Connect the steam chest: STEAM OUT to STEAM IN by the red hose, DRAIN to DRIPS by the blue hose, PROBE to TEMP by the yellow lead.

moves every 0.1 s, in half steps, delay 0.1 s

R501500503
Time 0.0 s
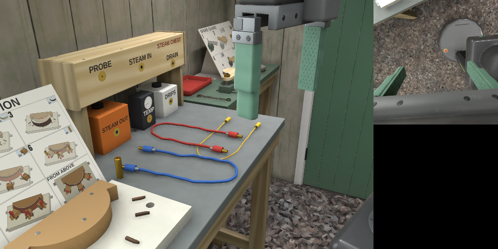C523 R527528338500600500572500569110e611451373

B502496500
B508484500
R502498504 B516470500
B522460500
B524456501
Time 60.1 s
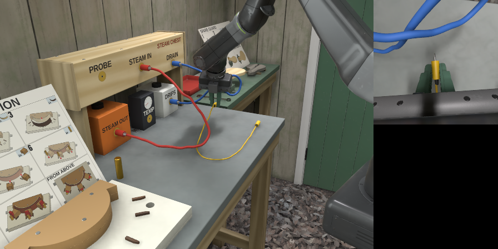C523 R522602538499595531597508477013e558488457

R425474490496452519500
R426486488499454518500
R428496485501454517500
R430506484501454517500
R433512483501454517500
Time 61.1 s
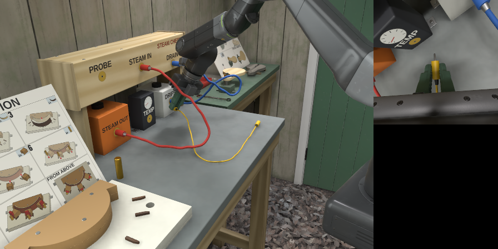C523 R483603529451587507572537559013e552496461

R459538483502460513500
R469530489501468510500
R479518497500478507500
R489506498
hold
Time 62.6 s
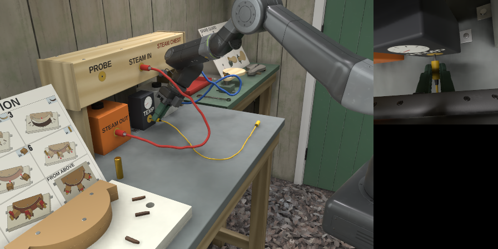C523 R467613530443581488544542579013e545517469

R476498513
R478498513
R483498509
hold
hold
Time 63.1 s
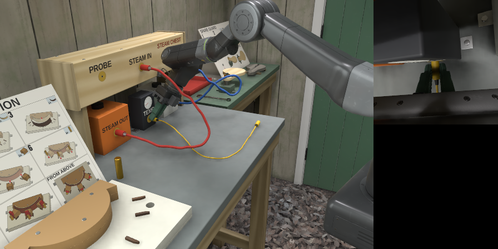C523 R465613531444582487544543579013e543520470

R493498503
R504498498
R505498496
hold
hold
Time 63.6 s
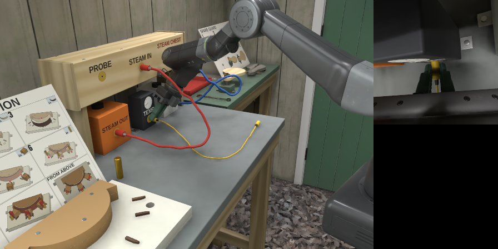C523 R465613531443581489544542579013e544518470

hold
hold
R504498498500500500514
hold
hold
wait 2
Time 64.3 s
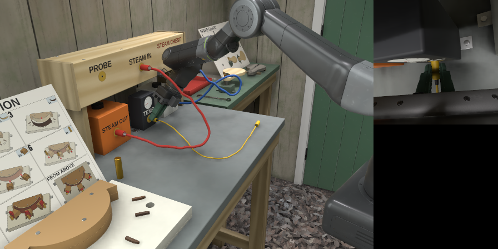C523 R465613531442581489544542579018e544517469

hold
R508488502501504498500
R519470507503514495500
R539452512504526489500
R560444512507536481500
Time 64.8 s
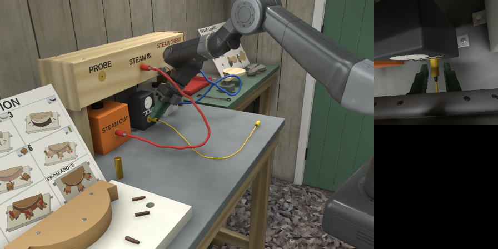C523 R467610532444582492549541577027e545514468

R578446509507542476503
R591452503506546474500
R603464496505546473505
R609474488506546474500
R614482484506546474500
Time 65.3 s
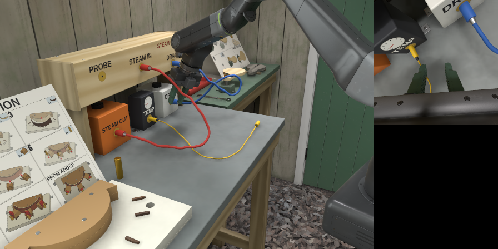C523 R492596533467593518584521549032e554489456

R619488480507544476500
R620498478508544479500
R621504477507544484500
R618508477508542486500
R614510477510540487500
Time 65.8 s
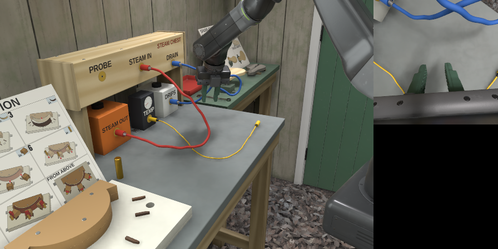C523 R521595528493595531599503515032e562480450

R606514479511538490500
R599518482511538493500
R589522488511536493500
R577524492510534494500
R558524497508530495500
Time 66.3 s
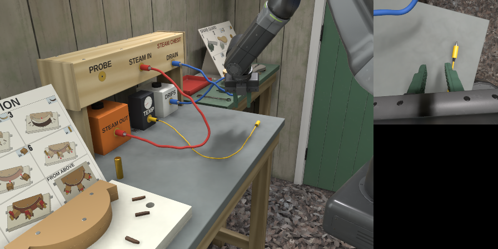C523 R549599524514591539597495478032e568475450

R537520501504524493500
R521514501501516494500
R507506500501508498500
hold
hold
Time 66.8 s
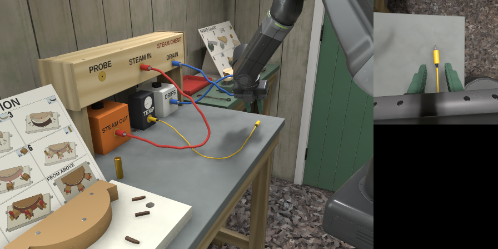C523 R558604524525589539591492460032e568478454

R509526508500500500494
R518554517500502500500
R519562523
R517554519
R512536512502500501500
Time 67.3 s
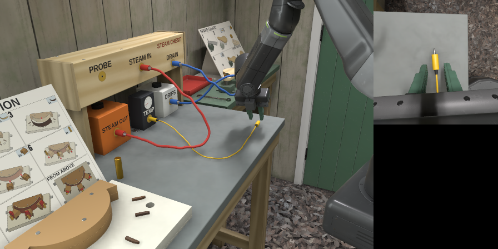C523 R561615528525589538591492459026e566487463

R508518507
hold
hold
R501498498500500500474
hold
hold
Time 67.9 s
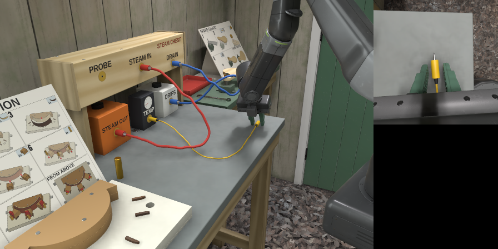C523 R563619530525589539591492459026e566489465

hold
hold
hold
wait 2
R492478490500496500500
R482456483502492501500
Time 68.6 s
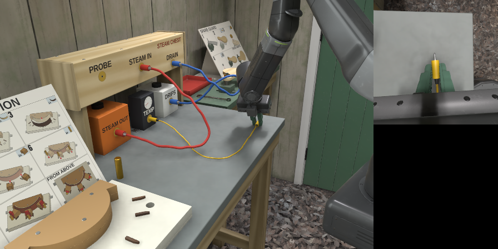C523 R562618529525589539591492460012e566487464

R466436471501488503500
R450426463501484503500
R434424458501482503500
R425428458501480503500
R421434457501480503500
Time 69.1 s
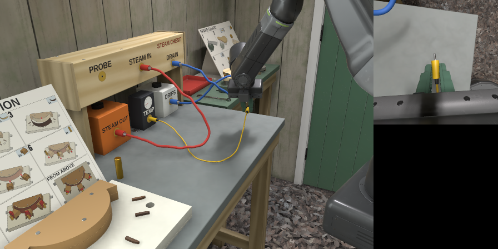C523 R547598520516589543597495474012e567474447

R419438456501480503500
R417440455502478501500
R417442455502478501500
R415444454501476503500
R415446454499472502500
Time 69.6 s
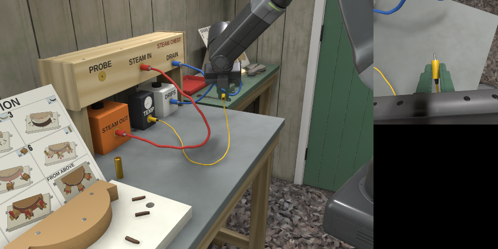C523 R524582507505588546600497495012e566468431

R414446453500470500500
R412448452502466501500
R409452453502462501500
R408456455500458500500
R405462457500454500500
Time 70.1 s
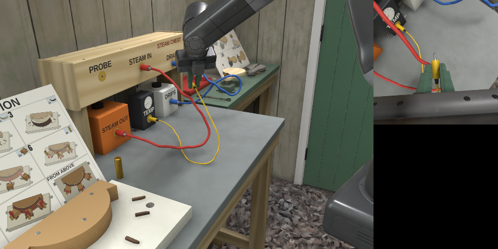C523 R498569494489588546595496530012e564465421

R402466458499452502500
R398472460499452502500
R396474464499452502500
R395478465496452502500
R396480468496452502500
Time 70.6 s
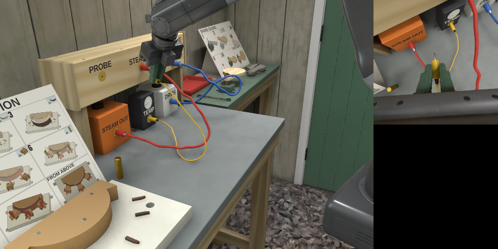C523 R469561484470589535572498569012e557469419

R402484477496458502500
R412488483497466501500
R433492491497476501500
R455494497499484502500
R480494502
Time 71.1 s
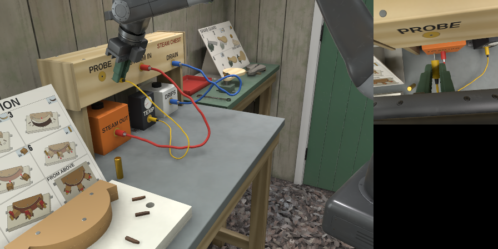C523 R447559480461589523550500587012e546477421

R497496501
hold
hold
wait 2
R503498502
R505498503
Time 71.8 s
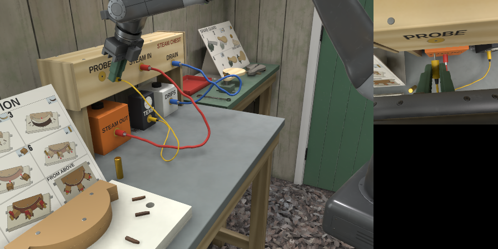C523 R446559480460589523549500587012e546478421

hold
hold
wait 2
R494496506
R487494513498500499500
R484496516
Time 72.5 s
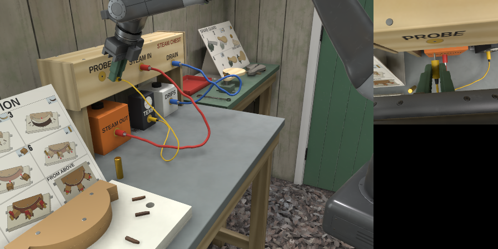C523 R446558481460589523549500587012e544479423

R483498513
R482498510
R482498510
R481498512
R477498514
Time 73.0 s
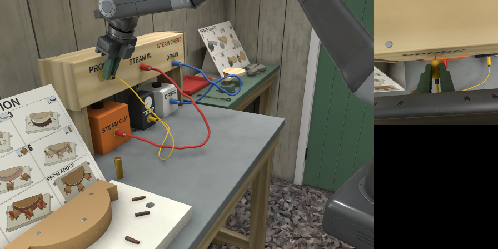C523 R441558484461590522549500587012e540483425

R478498513
R485498510
hold
hold
R496498502
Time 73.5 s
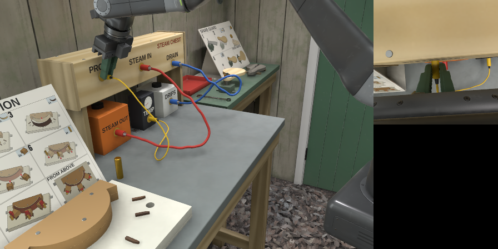C523 R439558485463591521549500587012e538487426

R505498499
R507498497
R507496497
hold
hold
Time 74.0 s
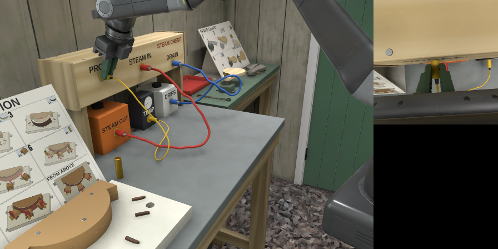C523 R439559485461589522549500587012e539484425

R507496497500500500515
hold
hold
hold
hold
R502500501
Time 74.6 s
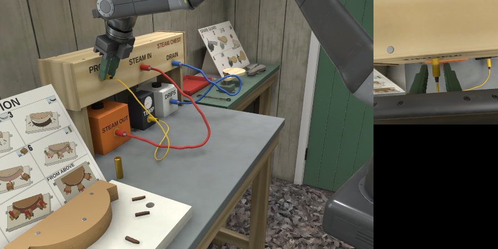C523 R440558485461589522549500587027e540484425

R508488498
R521466489
R541446478500500500510
R563436465
R577438457500500500526
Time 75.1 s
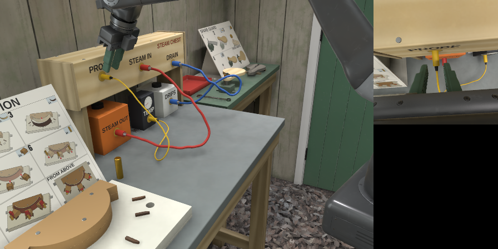C523 R446550481461589522549500587027e545479423

R579448457
R570460465500500500531
R552470475
R533480484
R514492492
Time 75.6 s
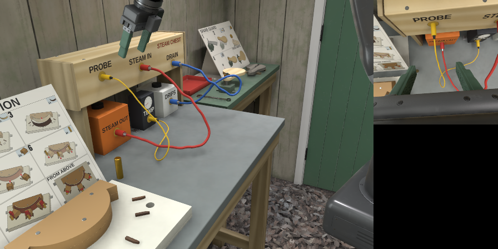C523 R464538472460589522549500587070e564463414

hold
hold
hold
hold
hold
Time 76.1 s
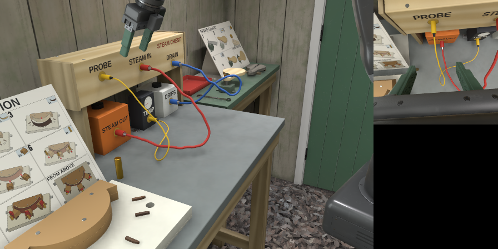C523 R464538471461589522549500587070e565463414

hold
hold
hold
hold
hold
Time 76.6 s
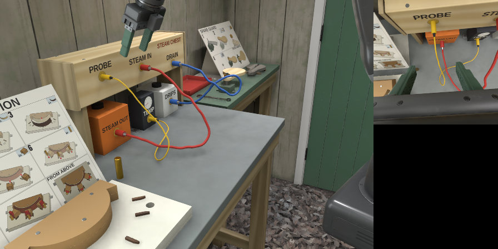C523 R464538471461589522549500587070e565463414

done
